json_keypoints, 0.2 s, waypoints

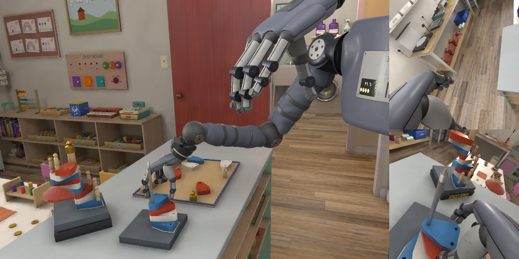R 604 -325 98, 15 21 -97, 79 -61 -1, 63, tips 15 7 124, 23 85 125, 7 85 125, -10 41 63, -22 40 57. L 520 178 465, 0 0 -100, -100 0 0, 96, tips 15 12 123, 21 -106 124, 4 -106 125, -13 -107 122, -28 -104 102. Base. Camera 760 546 541, -30 -92 -26, -95 32 -5
{"right": {"points": [585.5, -350.1, 213.9, 571.4, -299.7, 98.3, 636.8, -350.6, 97.8], "thumb": [15.3, 7.5, 124.3], "index": [23.4, 85.4, 125.4], "middle": [6.6, 85.4, 125.3], "ring": [-9.8, 41.2, 62.7], "little": [-21.9, 39.9, 56.7]}, "left": {"points": [519.7, 178.6, 585.5, 461.6, 178.4, 465.5, 577.6, 178.5, 465.4], "thumb": [15.1, 12.0, 123.1], "index": [21.1, -105.7, 124.2], "middle": [4.0, -106.2, 125.3], "ring": [-12.5, -106.9, 121.5], "little": [-28.1, -104.4, 102.2]}, "base": [0.0, 0.0, 0.000]}

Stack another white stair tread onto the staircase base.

{"right": {"points": [572.8, -364.2, 234.7, 563.2, -312.8, 119.1, 623.8, -369.1, 118.6], "thumb": [15.3, 8.0, 124.3], "index": [23.3, 85.1, 125.4], "middle": [6.6, 85.3, 125.4], "ring": [-9.6, 40.8, 64.4], "little": [-21.8, 40.2, 57.6]}, "left": {"points": [519.5, 178.5, 585.5, 461.4, 178.4, 465.5, 577.4, 178.5, 465.5]}}
